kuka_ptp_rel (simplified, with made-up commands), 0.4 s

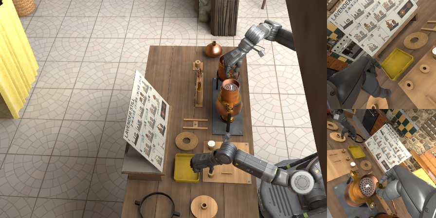R joints 76 59 -45 119 72 -89 35, 460 -239 317, 4 1 -100, 96 29 4, 6, tips 15 33 124, 16 62 126, 6 45 63, -10 43 57, -22 42 51. L joints 67 26 -55 67 55 -63 7, 660 151 125, 1 -1 -100, -91 42 -2, 49, tips 15 -3 125, 15 -90 125, 6 -44 74, -10 -41 66, -22 -39 59. Torso joints 275. Base. Camera 830 1100 1636, -1 -66 -75, -99 8 -5

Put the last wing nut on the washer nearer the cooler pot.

R: PTP_REL {A1 -11.90, A2 13.08, A3 -0.06, A4 0.63, A5 3.10, A6 15.66, A7 -10.57}
R: GRIP(0.0)
R: SET_thumb({thumb_x 0.3, thumb_y 2.4, thumb_z -1.7})
R: SET_index({index_x 0.3, index_y -2.1, index_z -1.5})
L: PTP_REL {A1 -0.17, A2 -0.17, A3 -0.06, A4 -0.52, A5 0.05, A6 0.33, A7 -0.28}
L: GRIP(48.6)
SET_torso({t1 1.8})
